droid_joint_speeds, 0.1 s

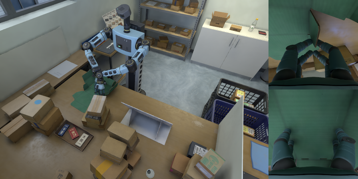R joints 68 25 -95 86 71 -73 -117, 459 -67 15, 0 3 -100, -100 -3 0, 112, tips 19 -66 131, 19 66 131, -19 66 131, -19 -66 131. L joints 77 9 -102 66 56 -70 -19, 600 60 62, 40 17 -90, -9 99 14, 1, tips 18 8 131, 19 -9 131, -19 -8 131, -19 7 131. Torso joints 688. Base. Camera 1253 863 1186, -59 -37 -72, -55 83 3

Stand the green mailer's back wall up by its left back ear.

[0.00, 0.00, 0.00, 0.01, 0.00, 0.00, 0.00, 0.10, 0.000, 0.000, 0.000, 0.000, 0.000, 0.000, 0.000, 0.000, 0.000, 0.000, 0.000, 0.000, 0.09, 0.18, 0.00, 0.49, -0.04, -0.19, 0.24, 1.00, 0.000, -0.013, -0.012, 0.000, 0.033, -0.017, 0.000, 0.027, -0.019, 0.000, -0.035, -0.018, 0.000, 0.000, 0.000, 0.00]
